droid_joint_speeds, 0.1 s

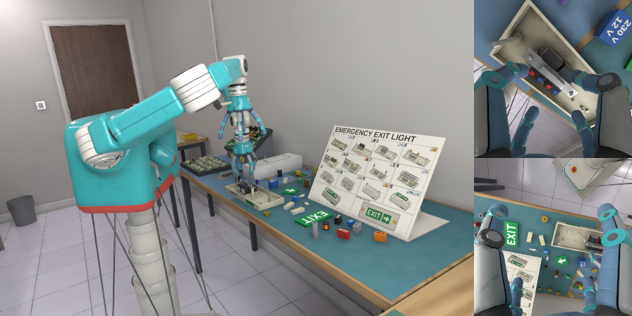R joints 109 36 -70 90 111 -98 -10, 418 -39 306, 0 0 -100, 0 100 0, 126, tips 0 -73 123, 72 0 123, 0 72 123, -72 0 123. L joints 118 55 -124 119 -74 49 103, 394 205 106, 0 0 -100, 85 52 0, 58, tips 0 36 123, 46 0 123, 0 -36 123, -46 0 123. Torso joints 377. Base. Camera 502 -1067 486, -10 96 -25, 99 8 -11

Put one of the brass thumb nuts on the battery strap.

[0.00, 0.00, 0.00, 0.00, 0.00, 0.00, 0.01, 0.00, 0.000, 0.000, 0.000, 0.000, 0.000, 0.000, 0.000, 0.000, 0.000, 0.000, 0.000, 0.000, 0.03, 0.04, 0.01, 0.03, 0.02, 0.03, -0.01, 0.53, 0.000, 0.000, 0.000, -0.015, 0.000, -0.002, 0.000, 0.000, 0.000, 0.029, 0.000, -0.002, 0.000, 0.000, 0.000, 0.00]
